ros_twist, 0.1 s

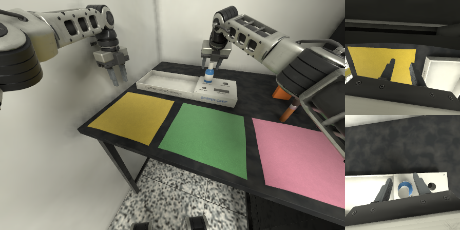R 698 -243 907, 47 -11 -88, -26 -97 -2, 56. L 619 172 888, 0 0 -100, 82 -57 0, 40. Base. Head -5 42. Camera 123 -7 1122, 74 -7 -67, -9 -100 0

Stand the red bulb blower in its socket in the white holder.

right_twist: {linear: {x: 0.002, y: 0.000, z: 0.072}, angular: {x: 0.00, y: 0.00, z: 0.00}}
right_gripper: {position: 0.056}
left_twist: {linear: {x: 0.000, y: 0.000, z: 0.000}, angular: {x: 0.00, y: 0.00, z: 0.00}}
left_gripper: {position: 0.040}
cmd_vel: {linear: {x: 0.000, y: 0.000}, angular: {z: 0.00}}
head: {pan: 0.00, tilt: 0.00}
